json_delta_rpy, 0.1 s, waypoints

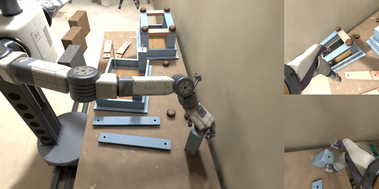R 794 -390 172, 0 0 -100, 76 -65 0, 62, tips 15 8 124, 24 85 126, 6 85 126, -10 40 66, -22 39 59. L 510 460 313, 0 0 -100, -100 0 0, 96, tips 15 12 123, 21 -106 124, 4 -106 125, -13 -107 122, -28 -104 102. Camera 560 -798 821, 2 68 -73, 100 -3 -1

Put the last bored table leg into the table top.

{"right": {"position": {"x": 0.2, "y": 1.6, "z": -22.0}, "grip": 0.65, "thumb": {"thumb_x": 0.1, "thumb_y": 0.1, "thumb_z": 0.0}, "index": {"index_x": 0.0, "index_y": 0.9, "index_z": 0.0}, "middle": {"middle_x": 0.0, "middle_y": 0.3, "middle_z": 0.0}, "ring": {"ring_x": 0.0, "ring_y": 0.0, "ring_z": -0.1}, "little": {"little_x": 0.2, "little_y": 0.0, "little_z": -0.3}}, "left": {"position": {"x": 0.1, "y": 0.0, "z": -0.1}}}
